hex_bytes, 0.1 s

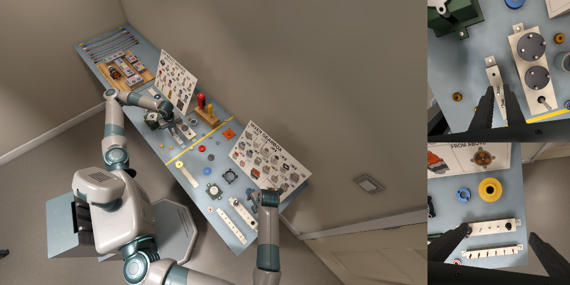R 201 1020 179, 0 100 0, 42 0 -91, 128. L -277 1115 703, 0 100 0, 87 0 50, 20. Base. Camera 1173, -1 87 49, 100 1 0

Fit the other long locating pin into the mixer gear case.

800800800800800800000800800800800800800FFF800800800
